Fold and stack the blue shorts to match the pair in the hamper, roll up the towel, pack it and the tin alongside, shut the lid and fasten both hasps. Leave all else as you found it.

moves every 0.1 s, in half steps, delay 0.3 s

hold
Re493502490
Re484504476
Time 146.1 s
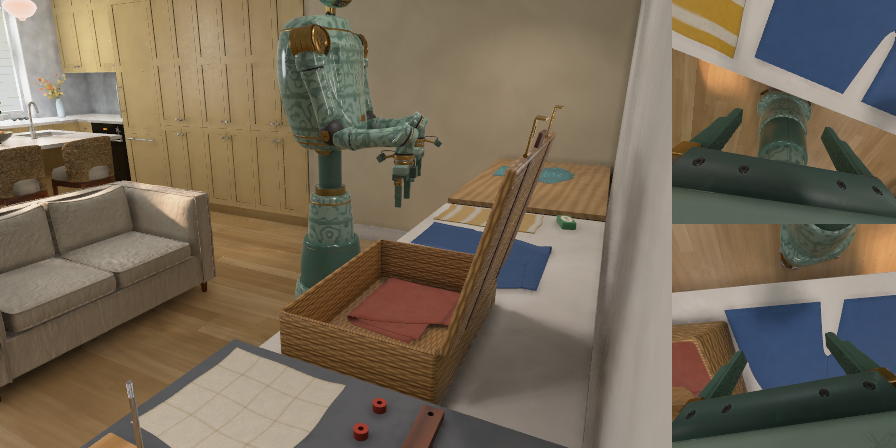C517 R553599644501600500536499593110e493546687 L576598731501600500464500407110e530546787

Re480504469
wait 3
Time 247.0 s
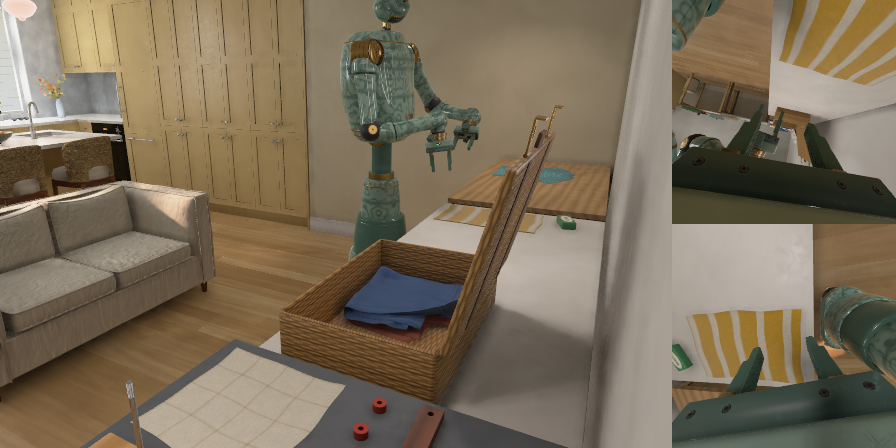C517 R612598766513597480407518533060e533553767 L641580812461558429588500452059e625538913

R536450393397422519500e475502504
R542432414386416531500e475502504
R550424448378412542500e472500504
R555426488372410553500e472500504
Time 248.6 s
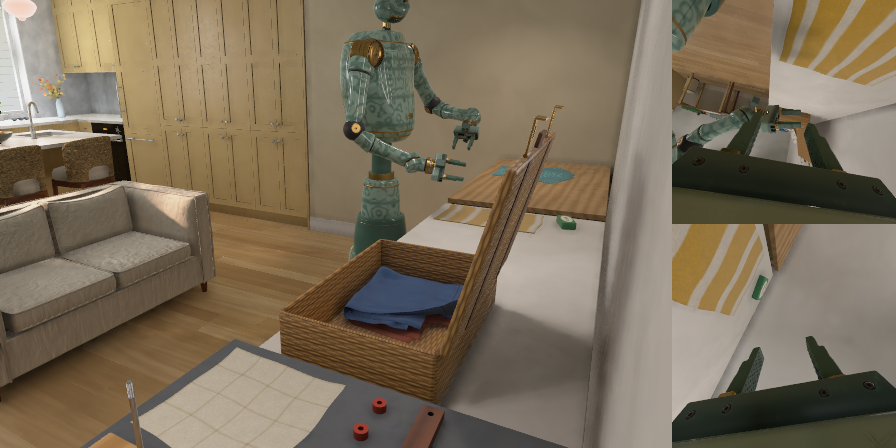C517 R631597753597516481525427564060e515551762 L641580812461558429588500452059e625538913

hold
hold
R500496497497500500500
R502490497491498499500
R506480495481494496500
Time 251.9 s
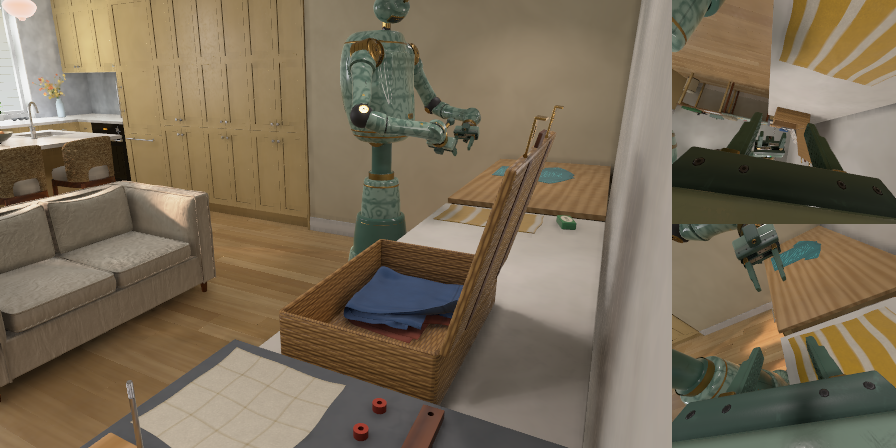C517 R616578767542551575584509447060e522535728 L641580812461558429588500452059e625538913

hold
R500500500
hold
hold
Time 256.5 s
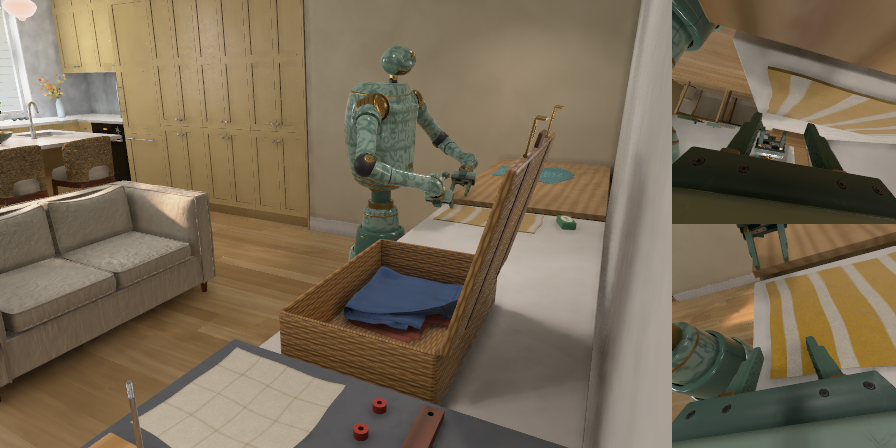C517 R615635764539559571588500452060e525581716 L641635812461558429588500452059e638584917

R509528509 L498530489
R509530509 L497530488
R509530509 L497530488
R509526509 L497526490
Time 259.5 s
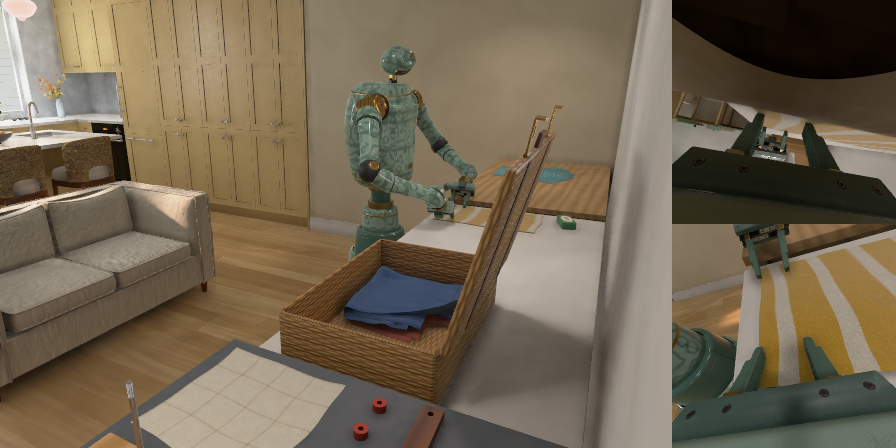C517 R618648768539558571588500452054e530588722 L640648807461559429587499452053e636590909

hold
R499504502500500500497 L499506502503500500497
hold
L499504502500500500500
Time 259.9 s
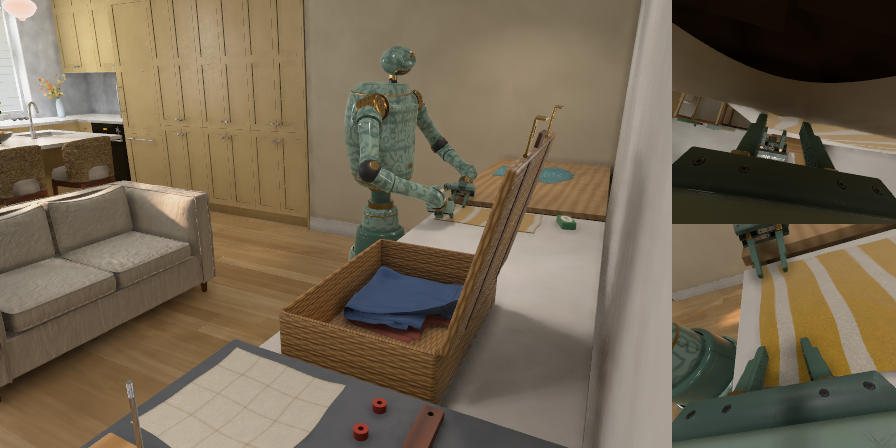C517 R618648768539558571588500452046e530588722 L640648807461559429587500452046e636590909

hold
R499504502499500502496 L499506502502500501496
hold
R498504499499500502497 L499506502503500500497
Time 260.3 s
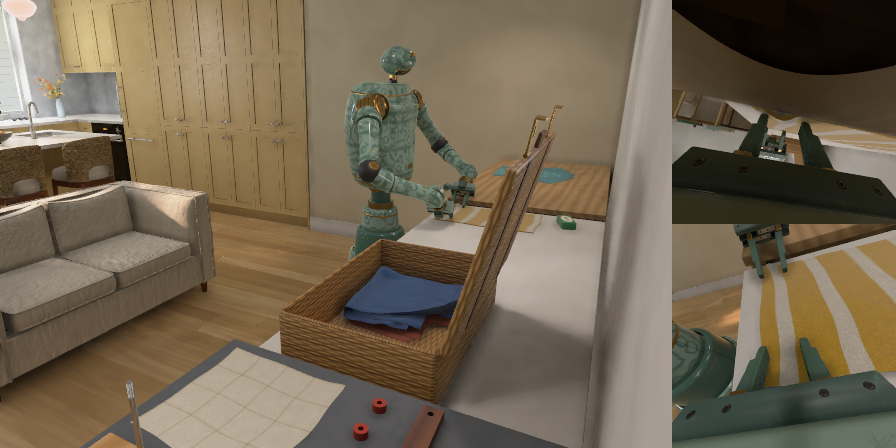C517 R618648768540558571587500452043e529588722 L640648807461559429587500452043e636590909

hold
R500506500499498502497 L499504502501500498497
hold
R499504502 L499506502502500501500
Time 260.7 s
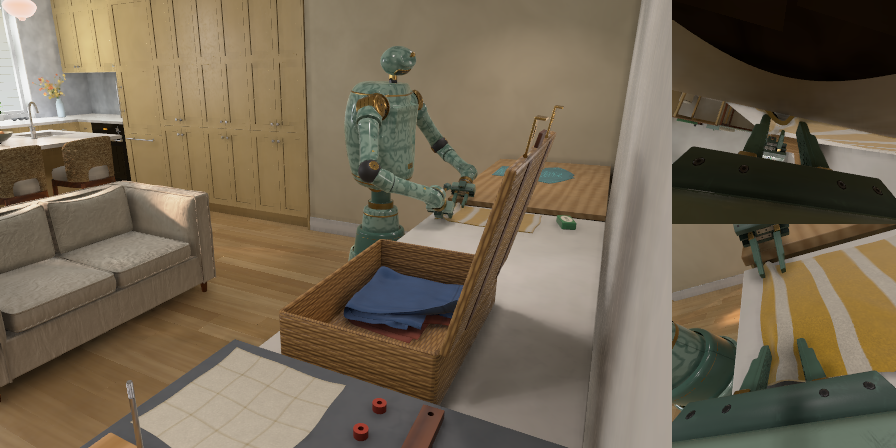C517 R618648768540558571587500451037e529588722 L640648807461559429588500452036e636590909

hold
R497504500500500500496 L499506502502500501496
hold
R500504500499500502497 L499504502503500500497
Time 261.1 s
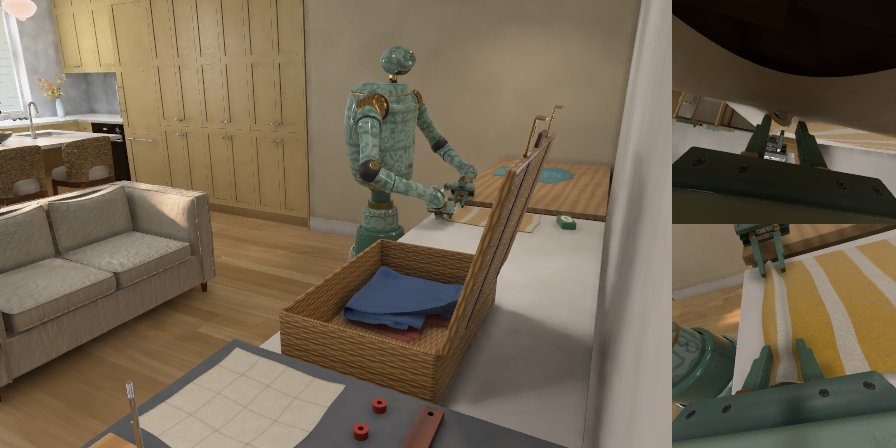C517 R618648768539558571588500452034e530588722 L640648807461559429588500452034e636590909

hold
R500506500499500502497 L499506502501500498497
L499506502500500500500
R497504500
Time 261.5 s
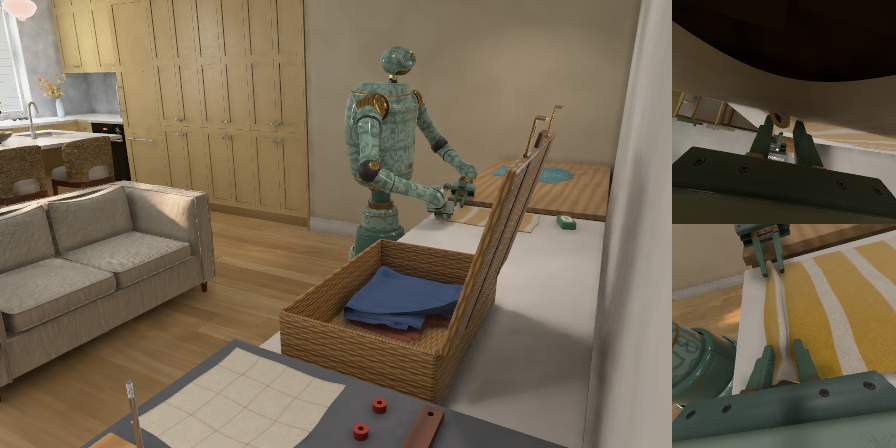C517 R618648768539558571588500452027e530588722 L640648807461559429588500452027e636590909

hold
R500504500500500500496 L499506502503500500496
hold
R499504502499500502497 L499504502503500500497
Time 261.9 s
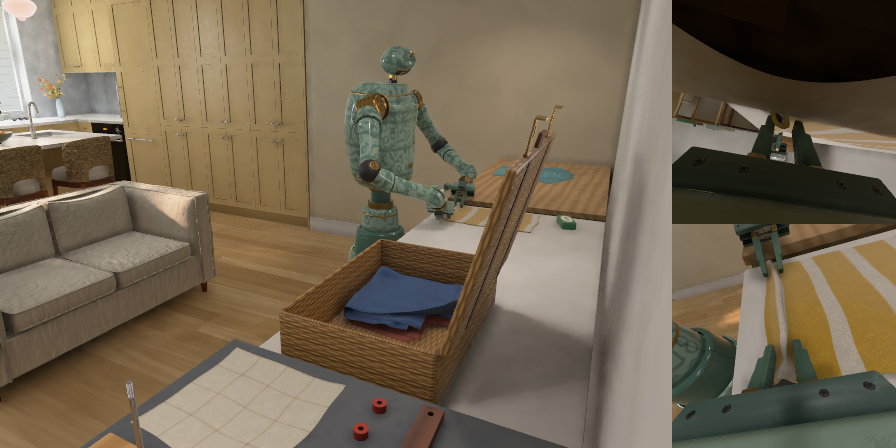C517 R618648768539558571588500452024e530588722 L640648807461558429588499452024e636590909

hold
R499504502499500502497 L499506502502500501497
hold
hold
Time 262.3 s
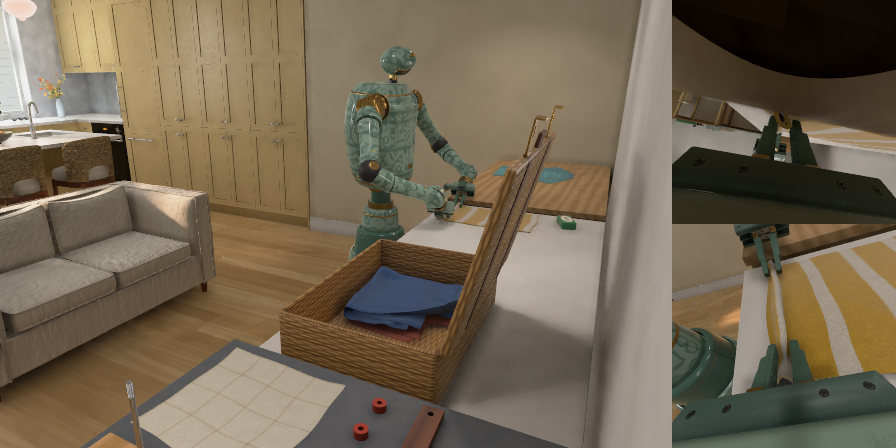C517 R618648768539558571588500452018e530588722 L640648807461559429588500452018e636590909

hold
R498506499500500500492 L499504502501500498492
R498504499500500500492 L499506502501500498492
R498504499499500502500 L499506502503500500495
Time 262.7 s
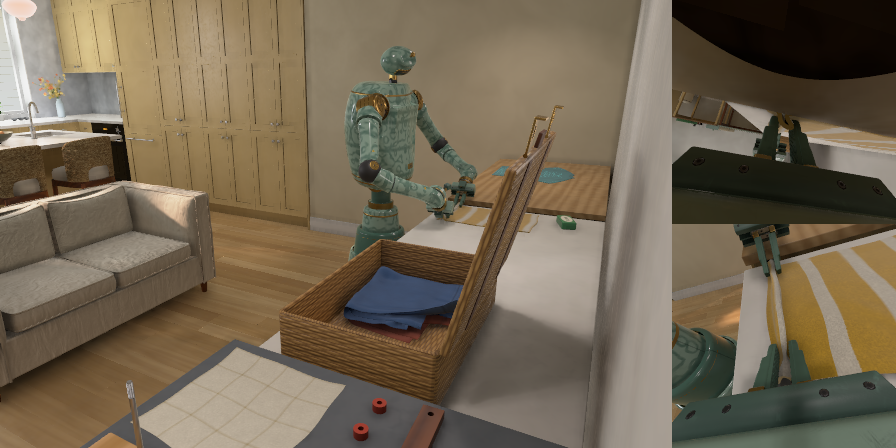C517 R618648768539558571588500452015e530588722 L640648807461559429588500452015e636590909

L500506503502500501495
L500506500500500500495
hold
L500504503503500500500
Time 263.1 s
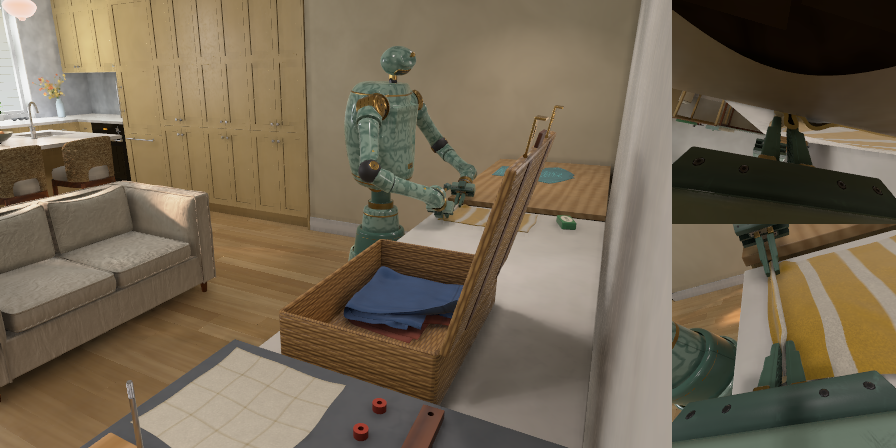C517 R618648768539558571588500452008e530588722 L640648807461559429588500452009e636590909

L500506503
hold
hold
L502504501501500498490
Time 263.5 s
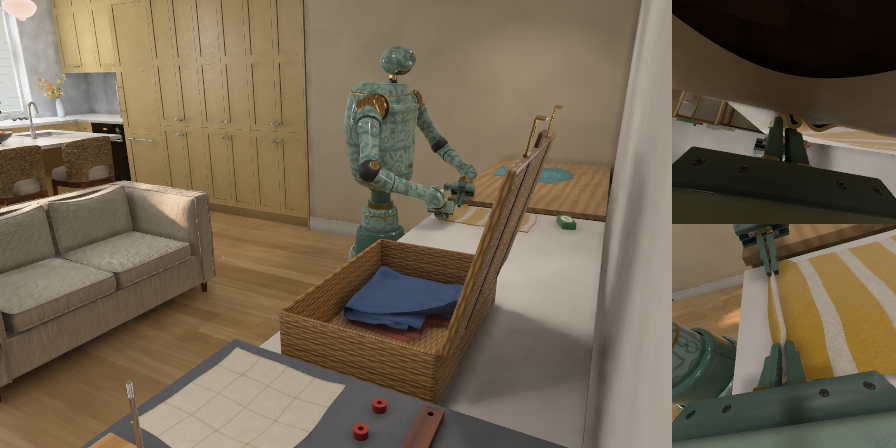C517 R618648768539558571588500452008e530588722 L640648807461559429588500452005e636590909

hold
R498506499 L502506501
hold
R498504499
hold
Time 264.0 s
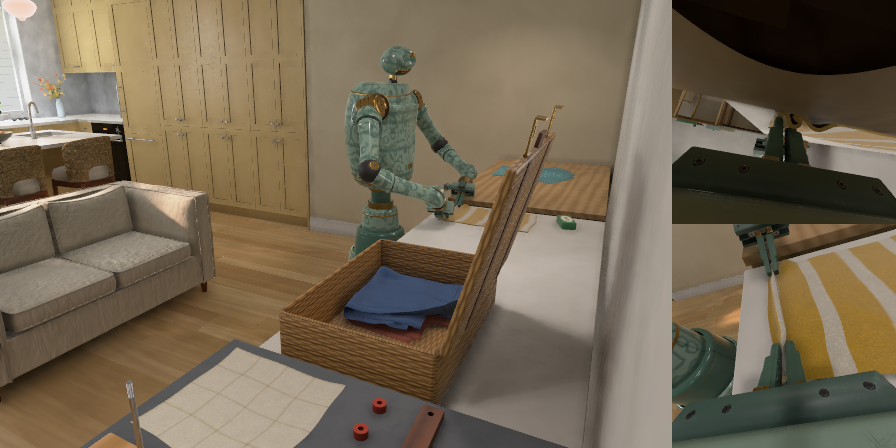C517 R618648768539558571588500452008e530588722 L640648807461559429588500452004e636590909

hold
hold
hold
L500504503
R498506499
hold
R498504499 L502506501
hold
hold
hold
hold
hold
R498506499
hold
hold
R498504499
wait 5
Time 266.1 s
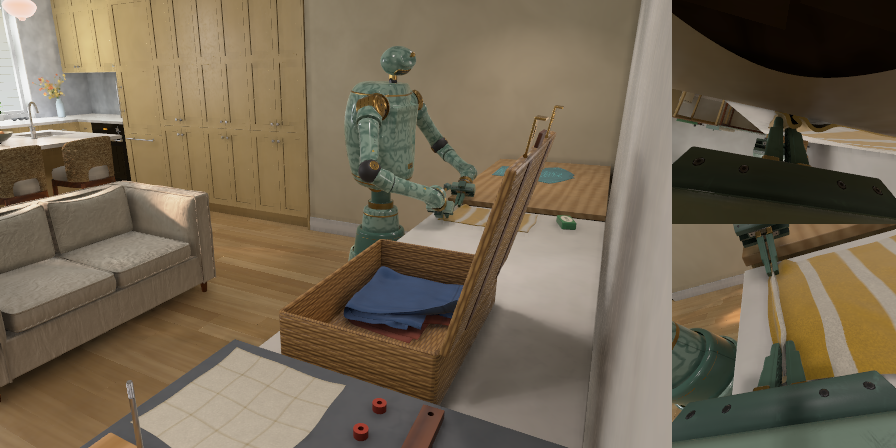C517 R618648768539558571588500452008e530588722 L640648807461559429588500452004e636590909

R498506499
hold
hold
R498504499
hold
hold
hold
hold
R498506499
hold
hold
R498504499
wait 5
R505492496504500498500 L506492499496500502500
R510480493511500495500 L512478494491500506500
R517466490515500493500 L517466490487500508500
R520458490516500492500 L520458490483498510500
R524454488518500488500 L523454489480498510500
R525454486521500488500 L524452488479500512500
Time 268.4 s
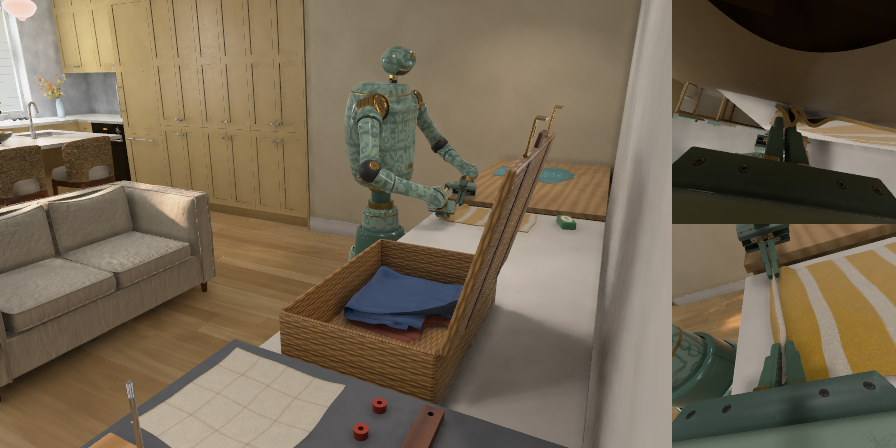C517 R620645767540554574588500452007e530588722 L641645806459555427588500452004e636590909

R526454484521500488500 L526452484478500514500
R529452484522500486500 L529452484476500512500
R529454484522500486500 L529452484476500512500
R529456484524500488500 L529454484476500512500
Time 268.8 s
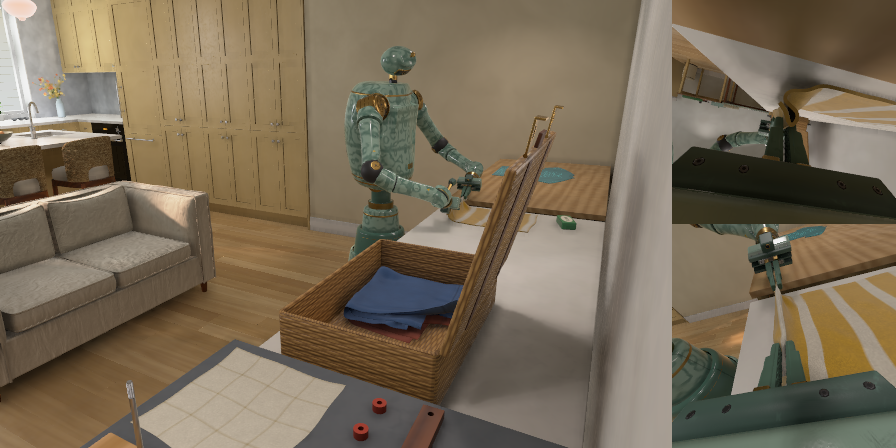C517 R625636764544540581588500452007e532588722 L646636804456541420588500452004e636590908

R529460484524500488500 L529458484478500514500
R530462482521502488500 L529460484479498512500
R526466484518502488500 L526466484479498512500
R523468485517500490500 L527470487480500510500
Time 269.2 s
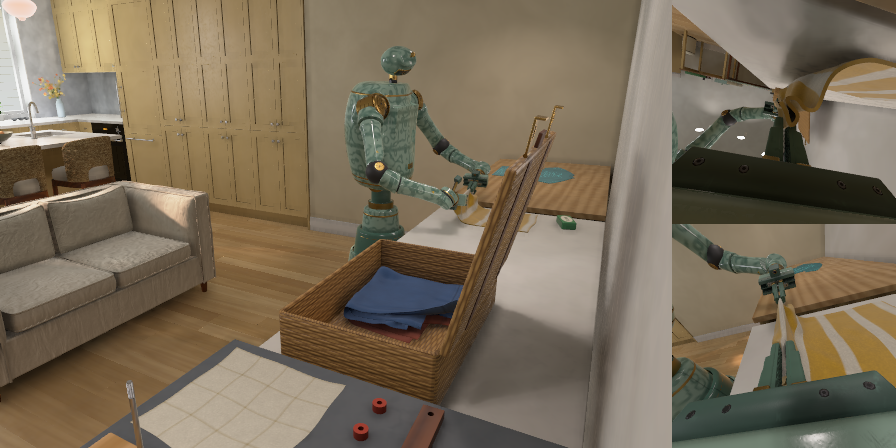C517 R631626761546521586588500452007e537589724 L652626800453522415588500452004e637592904

R521474488516500492500 L523474489484500508500
R520480490513500492500 L519478491488500506500
R509488494 L511488495492500504500
hold
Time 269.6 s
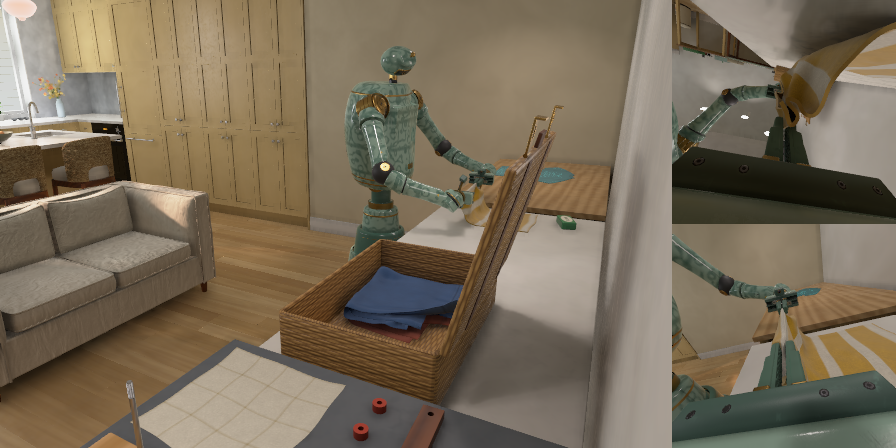C517 R637619758548506588588500452007e543590726 L658619797452506412588500452004e638593897

hold
hold
hold
hold
